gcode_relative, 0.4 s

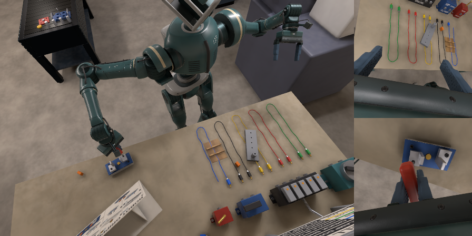R 191 -579 141, 1 0 -100, 33 -94 0, 16. L 343 339 322, 58 -45 -68, -42 -88 23, 110. Base. Camera 667 -466 1025, -45 22 -87, 56 83 -7

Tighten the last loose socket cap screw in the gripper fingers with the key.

T1 G91 G1 X0.0 Y-1.9 Z-0.2 A0.8 B0.3 C-46.9 S0.2
